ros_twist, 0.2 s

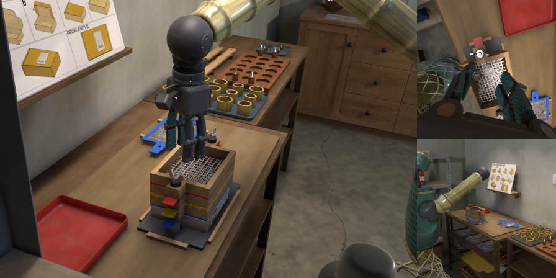R 675 203 214, 0 0 -100, 84 -54 1, 54. Base. Camera 357 951 675, 30 -83 -48, -93 -37 6

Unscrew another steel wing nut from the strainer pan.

twist: {linear: {x: 0.001, y: -0.295, z: 0.001}, angular: {x: 0.00, y: -0.02, z: -1.70}}
gripper: {position: 0.054}
cmd_vel: {linear: {x: 0.000, y: 0.000}, angular: {z: 0.00}}
